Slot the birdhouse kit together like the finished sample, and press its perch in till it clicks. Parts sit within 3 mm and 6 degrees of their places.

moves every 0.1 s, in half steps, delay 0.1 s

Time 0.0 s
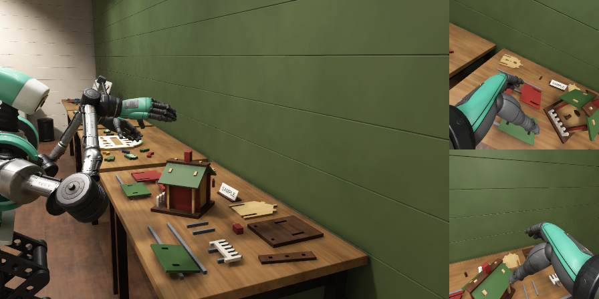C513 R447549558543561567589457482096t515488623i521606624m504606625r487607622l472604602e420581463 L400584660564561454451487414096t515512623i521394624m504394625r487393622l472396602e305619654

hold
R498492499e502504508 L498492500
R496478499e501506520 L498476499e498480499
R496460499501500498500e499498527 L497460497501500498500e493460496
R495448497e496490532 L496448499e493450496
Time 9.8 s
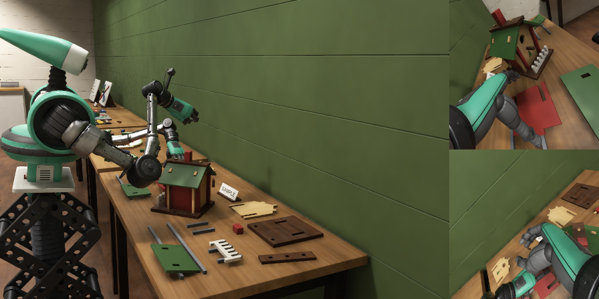C513 R464557644511546588589534471027t515525624i523568625m506568625r490540566l479539560e436592555 L443625663487599490446502584096t515529613i521377613m504376615r487376610l472383593e359598688

L501516496
hold
hold
hold
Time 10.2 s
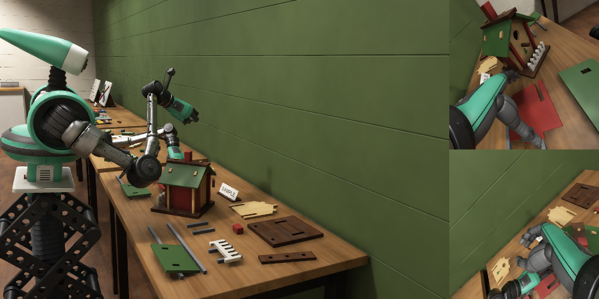C513 R464557644511546588589534471027t515525624i523568625m506568625r490540566l479539560e436592555 L444629661487599491448501585096t515529613i521377613m504376615r487376610l472383593e359599686

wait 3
L494518500502500500500
L487536499504500499500
L487538499504500499500
L492532500
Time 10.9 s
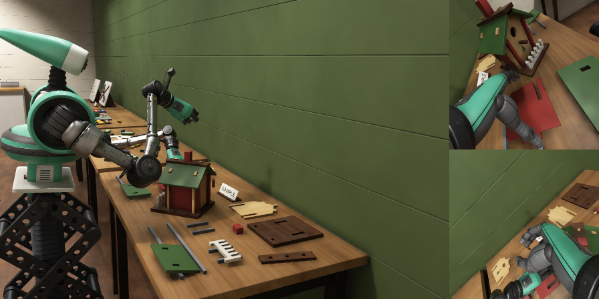C513 R464557644511546588589534471027t515525624i523568625m506568625r490540566l479539560e436592555 L442633661487599492448500585096t515529613i521377613m504376615r487376610l472383593e357600686

L496530499
L498526499
L500514498
hold
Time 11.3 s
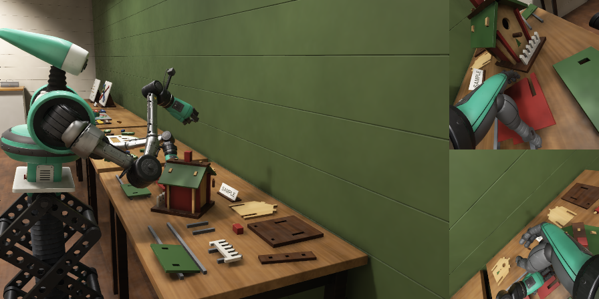C513 R464557644511546588589534471027t515525624i523568625m506568625r490540566l479539560e436592555 L441640661488599493448499585096t515529613i521377613m504376615r487376610l472383593e355602685

hold
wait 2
L500500500t500495503i500507505m500506504r500505504l500506505
hold
Li500507505m500506504r500505504
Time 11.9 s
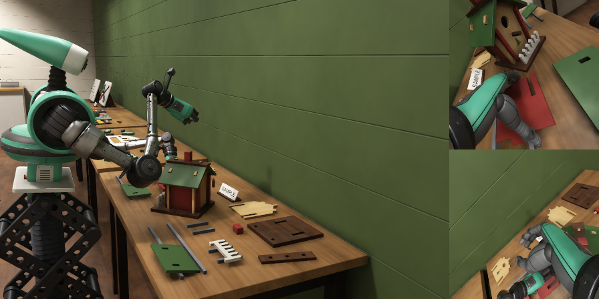C513 R464557644511546588589534471027t515525624i523568625m506568625r490540566l479539560e436592555 L441640661488599493448499585096t515527615i521380616m504379617r487378612l472387596e355602685

Li500507504m500505503r500506504l500505504
Lt499501500i500502501m500505504r500506504l500508505
Lt500500499i500504501m500501500r500501500l499500500
Lt500492503i500506502m500501499r500502501
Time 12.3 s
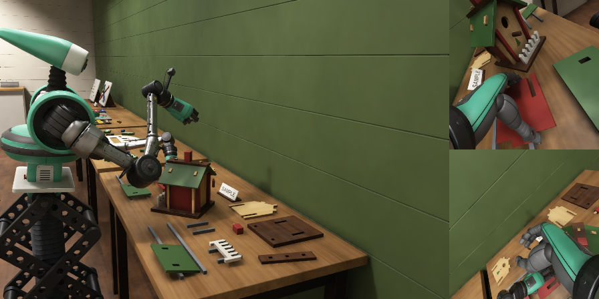C513 R464557644511546588589534471027t515525624i523568625m506568625r490540566l479539560e436592555 L441640661488599493448500585096t515526616i521385619m504384621r488383617l472396603e355602685

Lt500483506i500509503m500503499r500502501
Lt500482507i500510504m500505501r500502501l500499499
Lt500482506i500513505m500507502r500504501l500501501
Lr500505502
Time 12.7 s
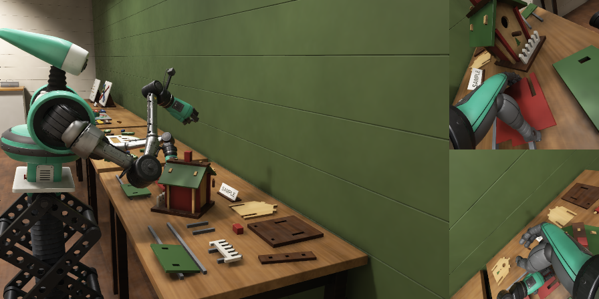C513 R464557644511546588589534471027t515525624i523568625m506568625r490540566l479539560e436592555 L441640661488599493448499585096t516522617i521386619m504384619r487382616l472393600e355602685

Lt499483505r500504501
Lt498483505m500507502r500503501
hold
hold
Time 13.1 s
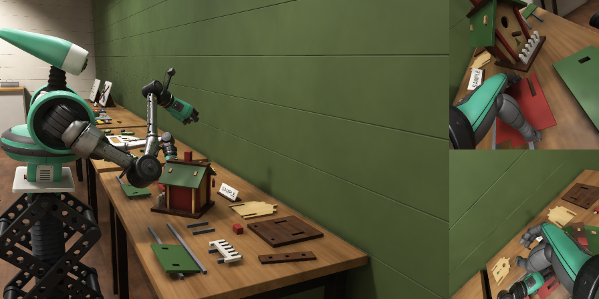C513 R464557644511546588589534471027t515525624i523568625m506568625r490540566l479539560e436592555 L441640661488599493448500585096t516522618i521386620m504385620r487383616l472394601e355602685

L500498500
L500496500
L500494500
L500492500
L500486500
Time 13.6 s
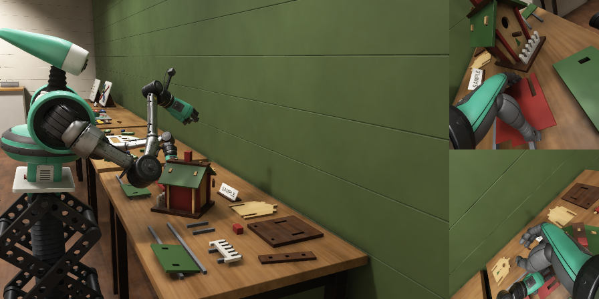C513 R464557644511546588589534471027t515525624i523568625m506568625r490540566l479539560e436592555 L441640661488599493448499585096t516522618i521386620m504385620r487383616l472394601e355602685

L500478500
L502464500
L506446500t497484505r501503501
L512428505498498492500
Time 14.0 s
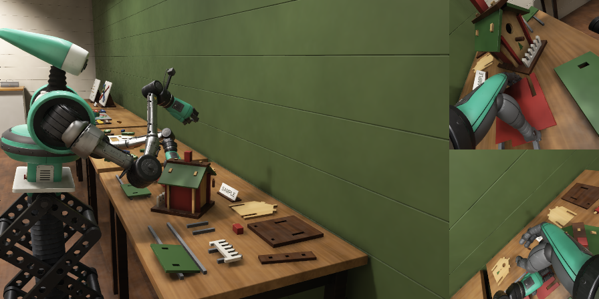C513 R464557644511546588589534471027t515525624i523568625m506568625r490540566l479539560e436592555 L442634661488599493448499585096t516522618i521386620m504385620r487383616l472394601e356601686

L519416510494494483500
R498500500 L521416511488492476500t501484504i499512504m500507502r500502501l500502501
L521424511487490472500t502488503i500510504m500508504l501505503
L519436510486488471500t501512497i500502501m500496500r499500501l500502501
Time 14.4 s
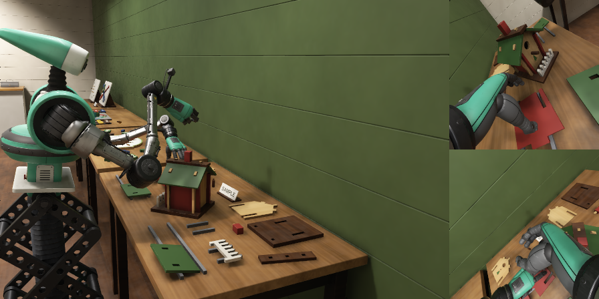C513 R464557644511546588589534471027t515525624i523568625m506568625r490540566l479539560e436592555 L446616663502599487445512582094t514505623i521400625m504392622r488386617l472395602e357598688

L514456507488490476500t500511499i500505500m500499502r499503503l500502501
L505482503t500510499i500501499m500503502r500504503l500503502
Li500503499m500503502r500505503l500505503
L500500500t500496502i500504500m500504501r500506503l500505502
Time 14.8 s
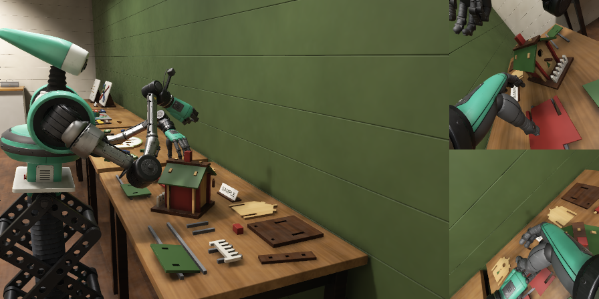C513 R464557644511546588589534471027t515525624i523568625m506568625r490540566l479539560e436592555 L449609664516597481443525578096t515514622i521405626m504394625r487389619l472400605e354599688

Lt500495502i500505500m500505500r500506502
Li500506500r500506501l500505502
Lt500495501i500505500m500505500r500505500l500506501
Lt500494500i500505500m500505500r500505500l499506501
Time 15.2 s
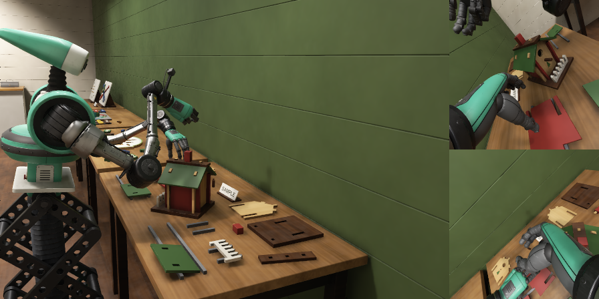C513 R464557644511546588589534471027t515525624i523568625m506568625r490540566l479539560e436592555 L449609664516597481443524578088t515509624i521412625m504400625r488396622l473410609e354599688

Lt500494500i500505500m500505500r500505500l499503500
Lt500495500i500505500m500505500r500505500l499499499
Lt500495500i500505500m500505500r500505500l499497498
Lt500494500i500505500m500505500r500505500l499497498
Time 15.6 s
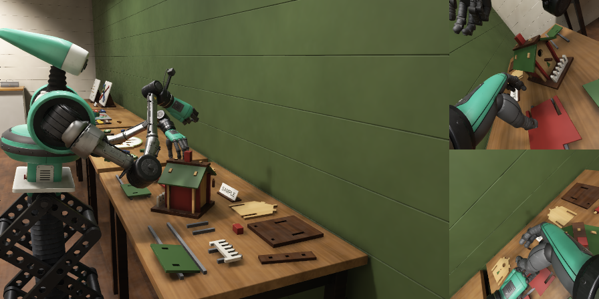C513 R464557644511546588589534471027t515525624i523568625m506568625r490540566l479539560e436592555 L449609664516597481443524578075t515502624i521418625m504406625r488402622l473417611e354599688

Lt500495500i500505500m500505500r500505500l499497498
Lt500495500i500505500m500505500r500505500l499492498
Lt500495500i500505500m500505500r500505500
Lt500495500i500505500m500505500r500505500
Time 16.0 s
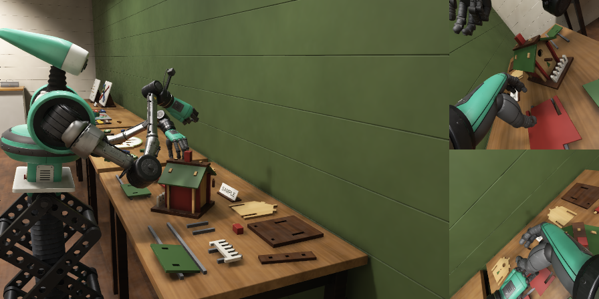C513 R464557644511546588589534471027t515525624i523568625m506568625r490540566l479539560e436592555 L449609664516597481443524578063t515495624i521424625m504412625r488408622l473414610e354599688

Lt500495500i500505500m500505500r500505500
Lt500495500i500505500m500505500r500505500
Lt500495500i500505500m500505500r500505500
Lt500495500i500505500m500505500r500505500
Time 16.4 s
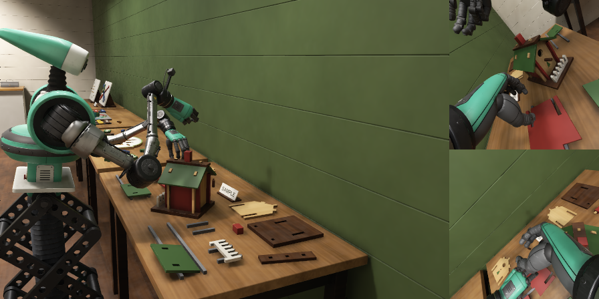C513 R464557644511546588589534471027t515525624i523568625m506568625r490540566l479539560e436592555 L449609664516597481443524578051t515489624i521430625m504418625r488415622l472410609e354599688

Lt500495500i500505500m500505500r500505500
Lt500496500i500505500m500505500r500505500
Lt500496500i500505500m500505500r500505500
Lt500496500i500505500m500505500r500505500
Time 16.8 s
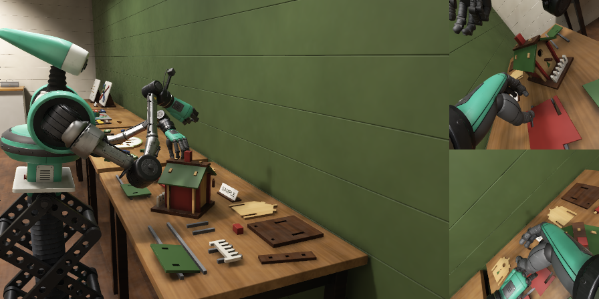C513 R464557644511546588589534471027t515525624i523568625m506568625r490540566l479539560e436592555 L449609664516597481443524578039t515484624i521436625m504424625r488421622l472410609e354599688

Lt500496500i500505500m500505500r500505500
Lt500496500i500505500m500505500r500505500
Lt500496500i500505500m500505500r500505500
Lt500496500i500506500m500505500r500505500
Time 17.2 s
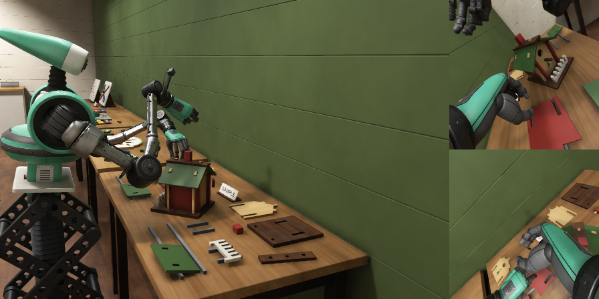C513 R464557644511546588589534471027t515525624i523568625m506568625r490540566l479539560e436592555 L449609664516597481443524578029t515480624i521442626m504430625r488427622l472410609e354599688

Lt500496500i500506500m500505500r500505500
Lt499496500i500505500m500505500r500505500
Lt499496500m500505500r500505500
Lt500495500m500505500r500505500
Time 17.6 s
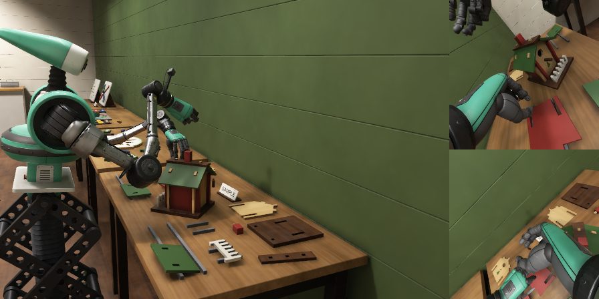C513 R464557644511546588589534471027t515525624i523568625m506568625r490540566l479539560e436592555 L449609664516597481443524578018t515475624i521448626m504437625r488433622l472410609e354599688

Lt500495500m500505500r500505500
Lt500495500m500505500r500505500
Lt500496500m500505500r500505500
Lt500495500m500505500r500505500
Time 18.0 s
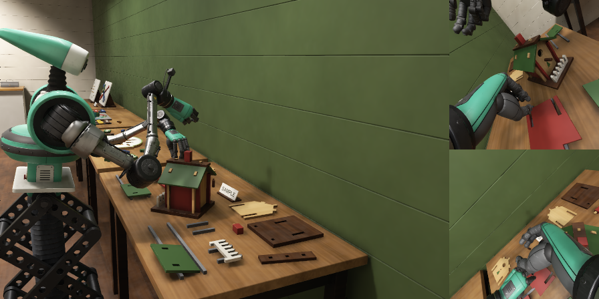C513 R464557644511546588589534471027t515525624i523568625m506568625r490540566l479539560e436592555 L449609664516597481443524578008t515469624i521449626m504443625r488439622l472410609e354599688

Lt500495500m500505500r500505500
Lt500495500m500505500r500505500
R502498500500498500500 L502502501t500501500i501488501m500493500r500496500l500522502
R511490501500494498500 L508512508505504503500t500508500i500487500m500486500r500491500l500520501
